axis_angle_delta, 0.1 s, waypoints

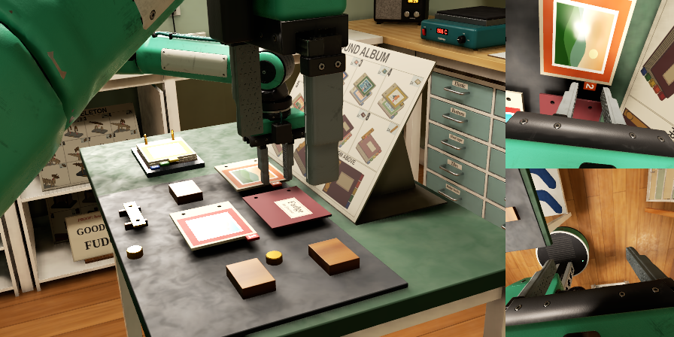R 411 -373 333, 0 0 -100, 0 -100 0, 110. L 669 205 49, 0 0 -100, 100 -3 0, 36. Camera 234 -752 474, 35 86 -36, 92 -40 -6

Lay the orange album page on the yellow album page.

right position: 0.0 0.0 0.0; rotation: -0.99 -0.14 -0.10 0.1
left position: 0.0 0.0 -1.0; rotation: -0.99 0.08 -0.12 0.6
